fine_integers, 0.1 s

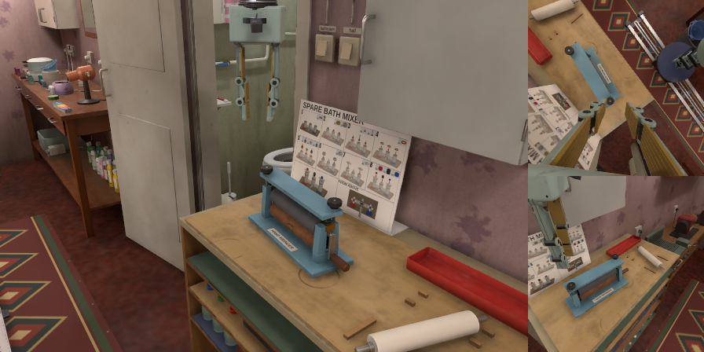R 777 -273 333, -1 0 -100, -68 74 1, 48. Base. Camera 151 -1112 591, 56 73 -38, 79 -61 0
77680,-27255,33328,11385,-29180,-94,4765,0,0,0

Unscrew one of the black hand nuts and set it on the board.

78302,-27102,30628,6558,-30686,1,4765,3,0,0
